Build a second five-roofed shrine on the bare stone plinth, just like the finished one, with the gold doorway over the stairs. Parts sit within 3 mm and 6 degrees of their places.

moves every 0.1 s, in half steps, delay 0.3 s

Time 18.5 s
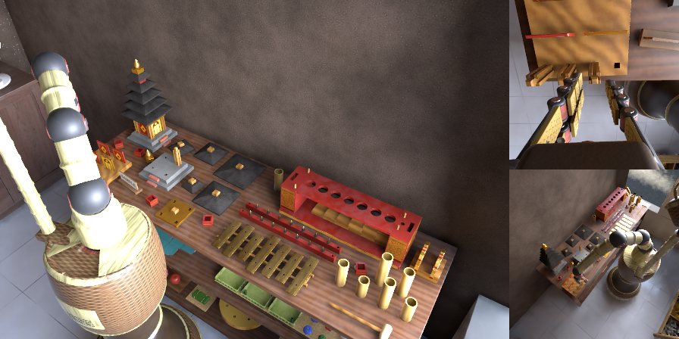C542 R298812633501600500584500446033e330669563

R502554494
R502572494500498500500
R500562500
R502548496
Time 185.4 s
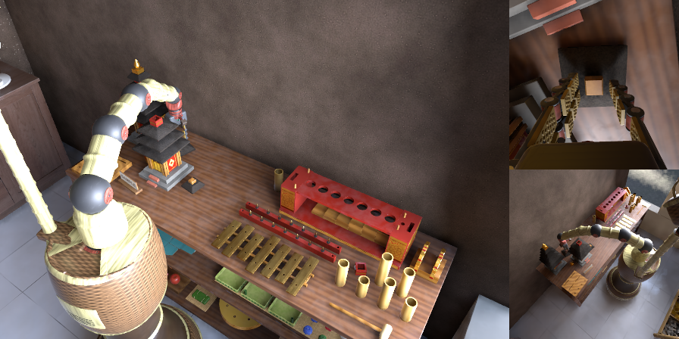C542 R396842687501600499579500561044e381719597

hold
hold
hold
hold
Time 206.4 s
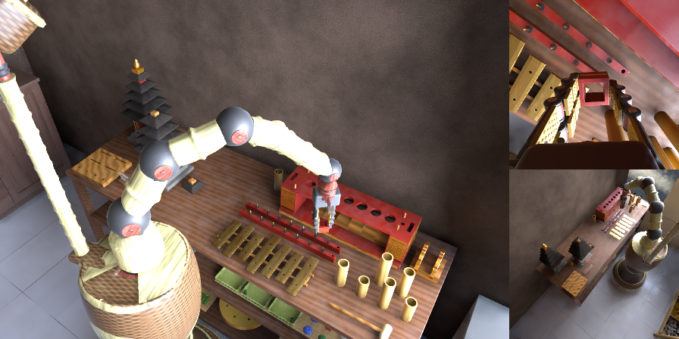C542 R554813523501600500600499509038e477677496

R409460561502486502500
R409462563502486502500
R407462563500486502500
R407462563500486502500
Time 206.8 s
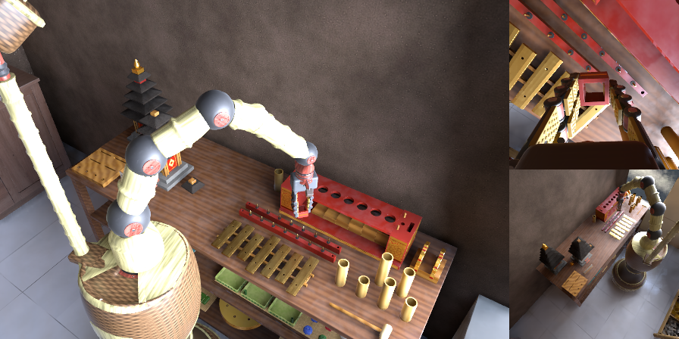C542 R535806537501600499598499519038e464667501

R407462563500486502500
R407462563502486502500
R407462563502484502500
R407460563500484502500
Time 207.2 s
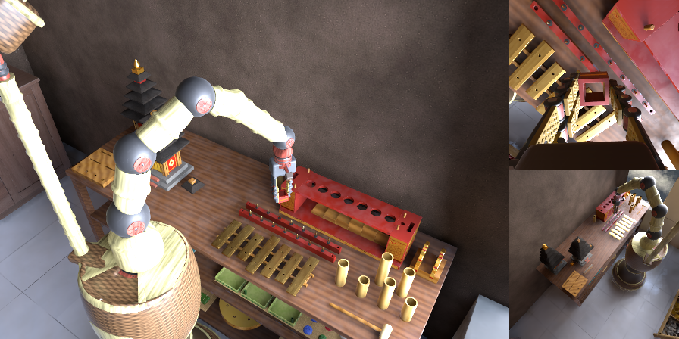C542 R514797551501600500595499530038e448657506

R407460563500486502500
R407462563500486502500
R409462563502484502500
R409462563502484502500
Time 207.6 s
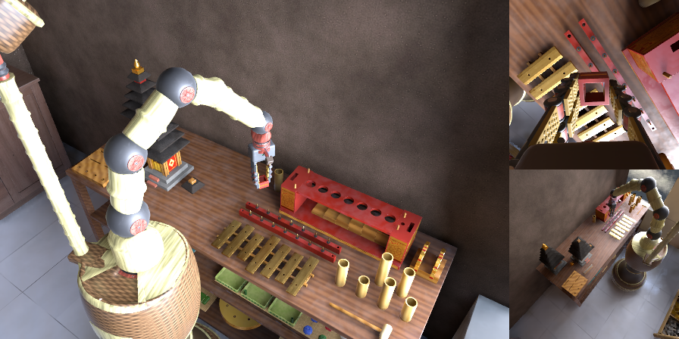C542 R497791563501600500592499539038e439653507

R407460563502486502500
R407462563500486502500
R409460565500486502500
R409462565500484502500
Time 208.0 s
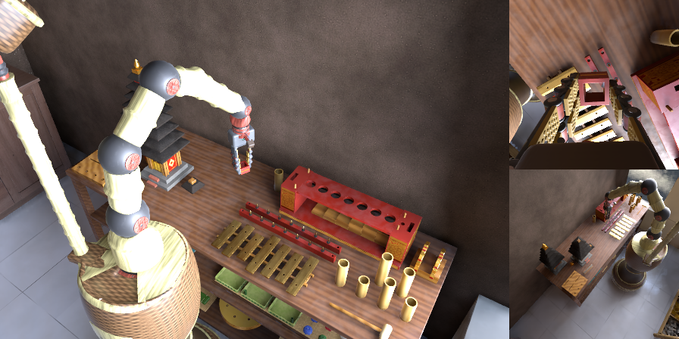C542 R478784576501600500587499549038e428649509

R409462563502486502500
R409462563502486502500
R409460563502486502500
R409460563500486502500
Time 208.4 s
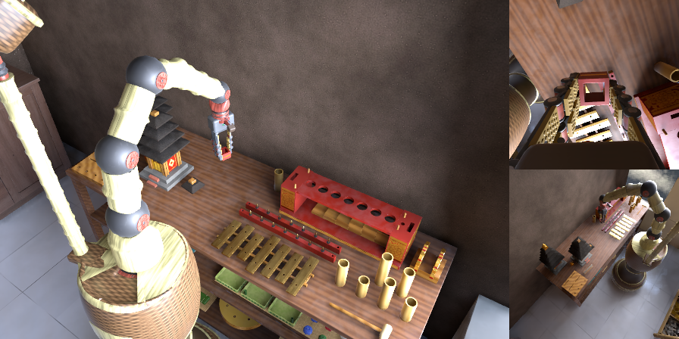C542 R459776589501600499582500558038e419647512

R411460564500486502500
R411462562502486502500
R411462562502488502500
R411462562502488502500
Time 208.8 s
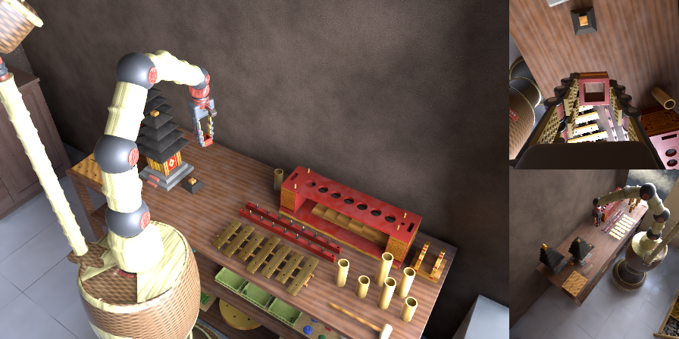C542 R440769602501600500576500565038e412647515

R411462562500488502500
R411464562500488502500
R409462561502488500500
R409466559502488500500
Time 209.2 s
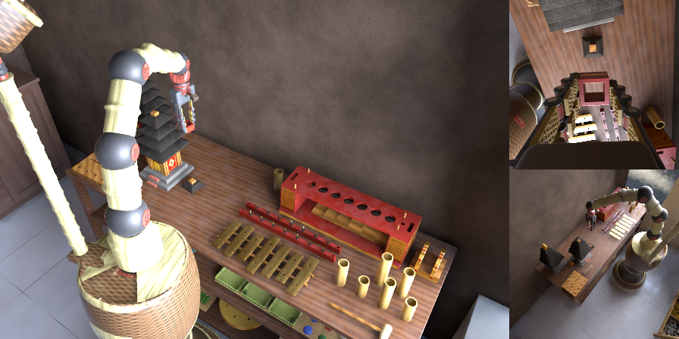C542 R421761616500600500569500572038e406648521

R409468559502490502500
R415476558502490502500
R421486554502492502500
R440502539502494502500
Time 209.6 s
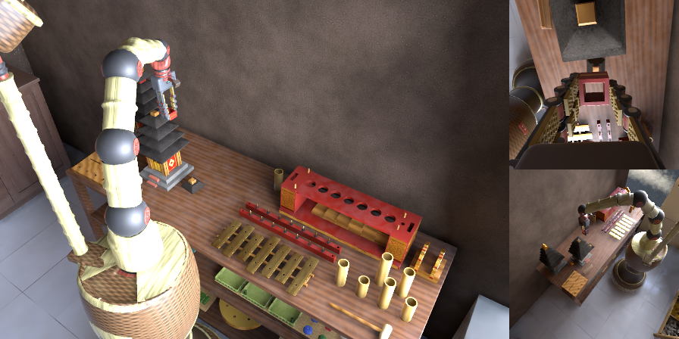C542 R401755629501600500563500578038e399651529

R467518520
R490520505502498502500
hold
hold
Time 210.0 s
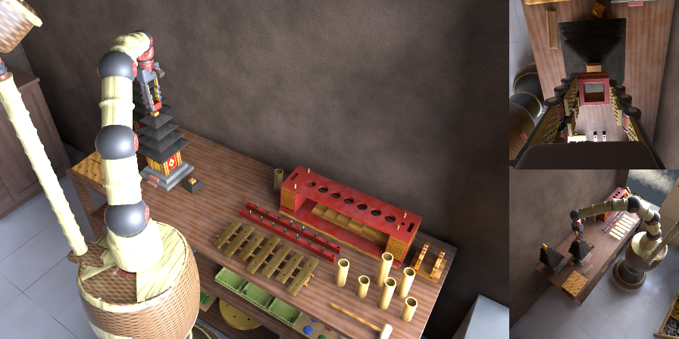C542 R384752641500600500558500581038e392657538

R502496496
hold
hold
hold
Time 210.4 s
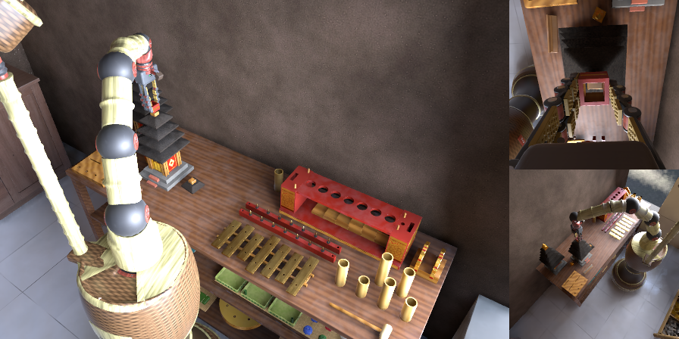C542 R383755642499600500557500582038e392658539

R504496496
R506496494
hold
hold
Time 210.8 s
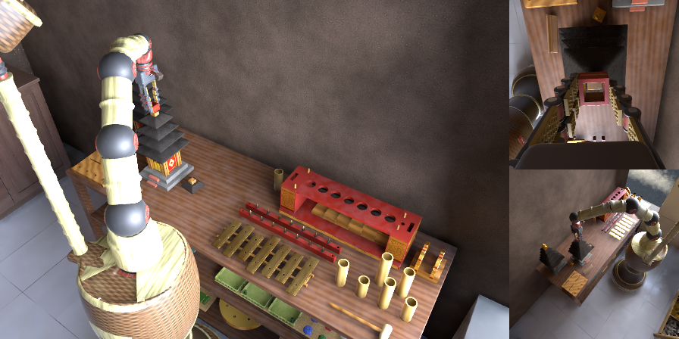C542 R383756642500600500557500582038e392658539

hold
R500498498500500498500
R500502498
R500506498498500498500
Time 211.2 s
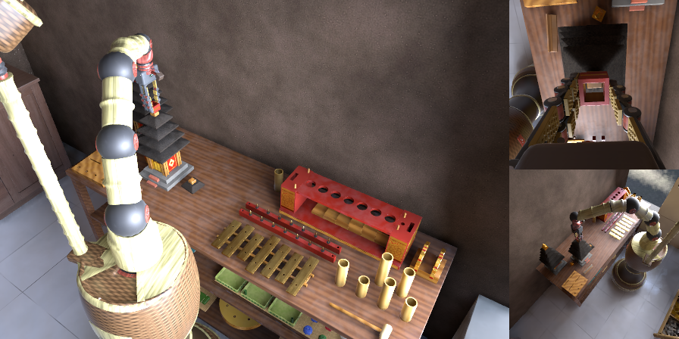C542 R384756641499600500557500582038e392658539

R500506498
R500506498
R502506496
R502506494
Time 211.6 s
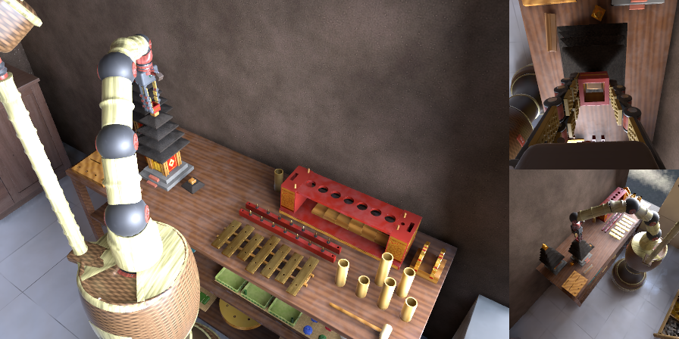C542 R384757642501600500557500582038e392659540

R502506496
R500506498
R500508498
R500506496
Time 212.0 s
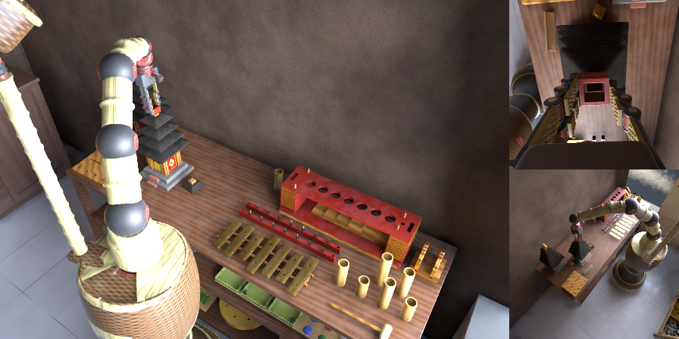C542 R384759642501600499557500582038e392659541

R502506496
R502504496
hold
hold
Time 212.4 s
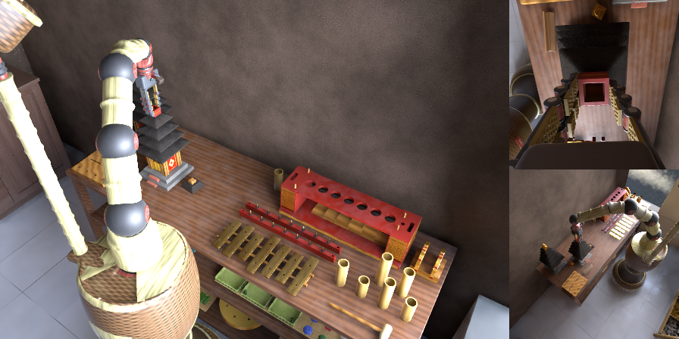C542 R383761642501600499557500582038e391660541

R500500496500500500515
hold
hold
hold
R502496498
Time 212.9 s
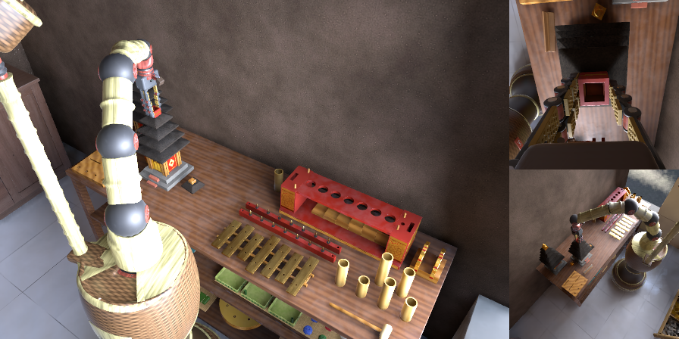C542 R383762642501600500557500582038e391660541

hold
hold
hold
hold
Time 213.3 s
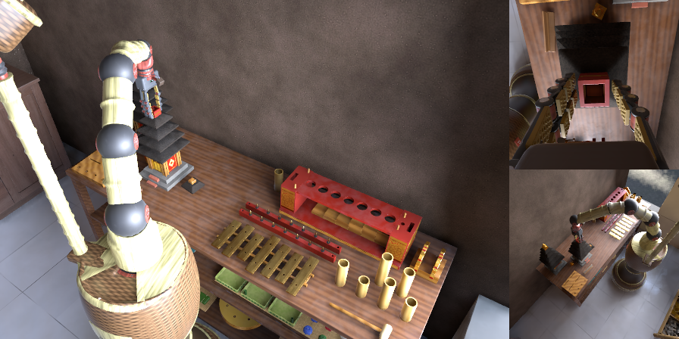C542 R383762642501600499557500582054e391660541

hold
R500470496500500500497
R504444494
R517442485
R535466472
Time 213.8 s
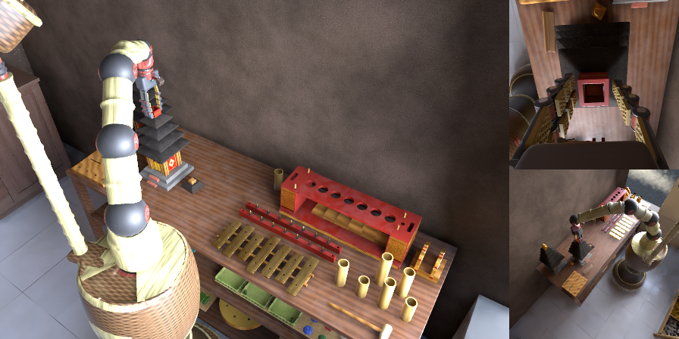C542 R383762642501600499557500582054e391660541

R558492457500502500500
R577512444500504500500
R585528438500504500500
R583538438500504500500
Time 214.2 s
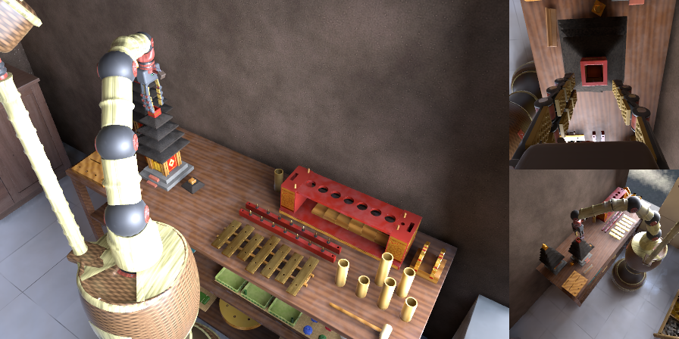C542 R388753638501600500557500582054e393656537

R575554444500504500500
R565570451500504500500
R552584463500504500500
R540594470500504498500
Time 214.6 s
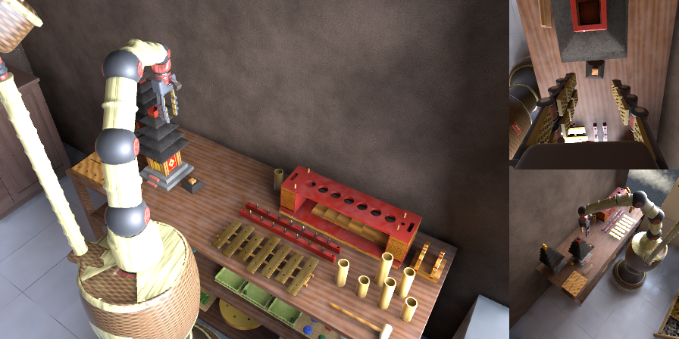C542 R405760626500600500560500580051e400651529

R529602475500504498500
R521604481500504500500
R515606487500504500500
R510606491500504500500
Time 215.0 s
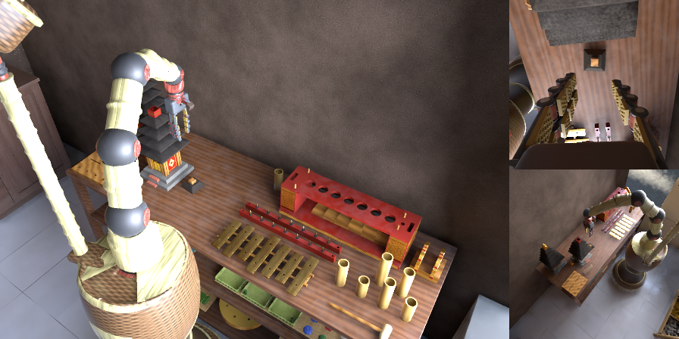C542 R415779619500600500562500578051e404654529

R506606496502504498500
R502606496502504500500
R500604496502504500500
R500600496
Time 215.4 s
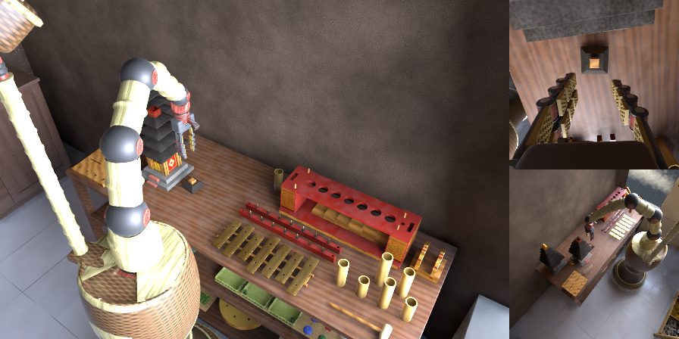C542 R418802617500600499564501577051e407662537

R500580498502502500500
R500556498
R500524500
hold
